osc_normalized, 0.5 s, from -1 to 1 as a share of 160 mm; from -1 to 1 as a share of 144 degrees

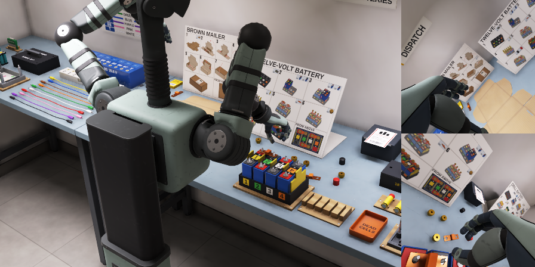R 447 -134 159, 6 -5 -100, 85 -52 7, 24, tips 13 22 104, 20 57 105, 6 58 105, -8 34 52. L 434 361 400, 0 0 -100, -100 0 0, 81, tips 13 10 103, 18 -89 104, 3 -89 105, -11 -90 102. Base. Camera -886 -959 1087, 65 57 -50, 63 -77 -6

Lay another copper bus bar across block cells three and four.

[0.193, -0.261, -0.160, 0.013, 0.002, -0.395, 0.41, 0.000, 0.000, 0.000, 0.000, 0.000, 0.000, 0.000, 0.000, 0.000, 0.000, -0.001, 0.010, 0.001, -0.005, 0.001, 0.000, 0.000, 0.000, -1.00, 0.000, 0.000, 0.000, 0.000, 0.000, 0.000, 0.000, 0.000, 0.000, 0.000, 0.000, 0.000, 0.000, 0.000, 0.000]
